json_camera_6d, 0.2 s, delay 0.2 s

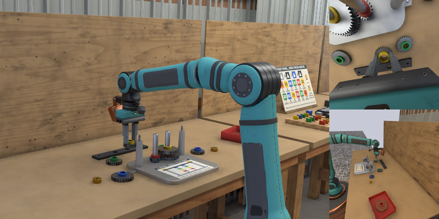R -133 117 1645, -3 98 20, -70 12 -70, 30. Camera 525, 3 -98 -20
{"arm": {"position": [-0.133, 0.117, 1.645], "rotation": [0.710, 0.163, -0.685, -0.703, 0.118, -0.701], "gripper": 0.030}}

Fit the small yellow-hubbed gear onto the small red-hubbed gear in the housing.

{"arm": {"position": [-0.100, 0.033, 1.607], "rotation": [0.710, 0.163, -0.685, -0.703, 0.118, -0.701], "gripper": 0.000}}
